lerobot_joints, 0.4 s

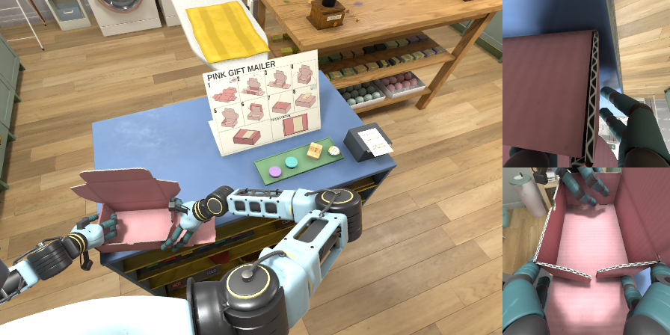R joints 54 61 -92 113 95 -26 43, 392 -76 829, 14 73 -67, 98 -18 0, 112, tips 18 -66 130, 19 88 118, -19 61 132, -19 -64 132. L joints 28 52 -67 123 9 -53 -29, 456 106 833, 65 -30 -70, 34 94 -8, 19, tips 18 28 132, 19 -7 131, -19 -13 131, -19 28 134. Torso joints 710. Base. Camera 26 -212 1627, 53 -17 -83, -27 -96 2
{"right_j1.pos": 54.4, "right_j2.pos": 60.7, "right_j3.pos": -92.0, "right_j4.pos": 113.4, "right_j5.pos": 95.1, "right_j6.pos": -26.0, "right_j7.pos": 43.1, "right_grip.pos": 100, "right_thumb_x.pos": 18.2, "right_thumb_y.pos": -66.0, "right_thumb_z.pos": 130.1, "right_index_x.pos": 18.6, "right_index_y.pos": 87.9, "right_index_z.pos": 117.6, "right_middle_x.pos": -18.6, "right_middle_y.pos": 61.5, "right_middle_z.pos": 132.3, "right_ring_x.pos": -18.6, "right_ring_y.pos": -64.5, "right_ring_z.pos": 131.6, "left_j1.pos": 27.7, "left_j2.pos": 52.2, "left_j3.pos": -67.2, "left_j4.pos": 123.0, "left_j5.pos": 8.9, "left_j6.pos": -53.0, "left_j7.pos": -28.6, "left_grip.pos": 17, "left_thumb_x.pos": 18.3, "left_thumb_y.pos": 27.7, "left_thumb_z.pos": 132.1, "left_index_x.pos": 18.6, "left_index_y.pos": -7.2, "left_index_z.pos": 131.2, "left_middle_x.pos": -18.6, "left_middle_y.pos": -13.4, "left_middle_z.pos": 130.6, "left_ring_x.pos": -18.6, "left_ring_y.pos": 28.5, "left_ring_z.pos": 134.0, "t1.pos": 709.8, "forward.pos": 0.0, "left.pos": 0.0, "turn_left.pos": 0.0}

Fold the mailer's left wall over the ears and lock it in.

{"right_j1.pos": 54.0, "right_j2.pos": 60.3, "right_j3.pos": -91.9, "right_j4.pos": 112.6, "right_j5.pos": 95.5, "right_j6.pos": -25.7, "right_j7.pos": 42.3, "right_grip.pos": 100, "right_thumb_x.pos": 18.5, "right_thumb_y.pos": -62.2, "right_thumb_z.pos": 132.0, "right_index_x.pos": 18.6, "right_index_y.pos": 81.6, "right_index_z.pos": 121.7, "right_middle_x.pos": -18.6, "right_middle_y.pos": 66.6, "right_middle_z.pos": 130.6, "right_ring_x.pos": -18.6, "right_ring_y.pos": -64.6, "right_ring_z.pos": 131.5, "left_j1.pos": 29.4, "left_j2.pos": 51.7, "left_j3.pos": -67.2, "left_j4.pos": 122.2, "left_j5.pos": 12.9, "left_j6.pos": -53.9, "left_j7.pos": -30.3, "left_grip.pos": 18, "left_thumb_x.pos": 18.3, "left_thumb_y.pos": 27.6, "left_thumb_z.pos": 132.1, "left_index_x.pos": 18.6, "left_index_y.pos": -7.0, "left_index_z.pos": 127.4, "left_middle_x.pos": -18.6, "left_middle_y.pos": -13.8, "left_middle_z.pos": 130.7, "left_ring_x.pos": -18.6, "left_ring_y.pos": 27.7, "left_ring_z.pos": 134.0, "t1.pos": 709.6, "forward.pos": 0.0, "left.pos": 0.0, "turn_left.pos": 0.0}
